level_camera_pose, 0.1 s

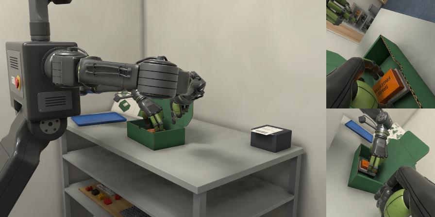R 43 304 1233, -7 96 27, -23 -28 93, 0, tips 21 44 80, 18 47 124, 6 43 74, -10 41 67, -22 39 60. L -39 392 1438, 25 96 9, -54 6 84, 58, tips 15 -10 124, 24 -83 125, 6 -83 125, -10 -40 66, -21 -39 60. Base. Camera 442, 0 20 98, 100 0 0
R511576558493596527477472593000t500500500i500500500m500500500r500500500l500500500 L490598609525596509446506584058t500500500i500500500m500500500r500500500l500500500 B500500500

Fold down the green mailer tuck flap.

L490593609i501500500
